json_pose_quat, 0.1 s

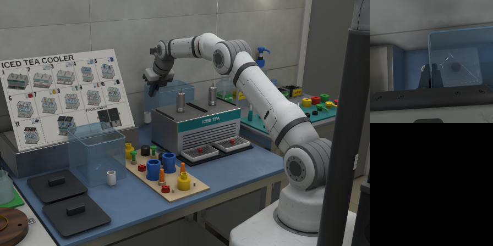R 865 -190 171, 49 -9 -87, -19 -98 -1, 3. Camera -405 960 691, 64 -68 -35, -72 -69 2
{"arm": {"position": [0.865, -0.190, 0.171], "rotation": [0.021, 0.962, -0.095, 0.255], "gripper": 0.003}}

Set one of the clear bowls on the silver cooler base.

{"arm": {"position": [0.864, -0.190, 0.228], "rotation": [0.026, 0.962, -0.093, 0.257], "gripper": 0.000}}
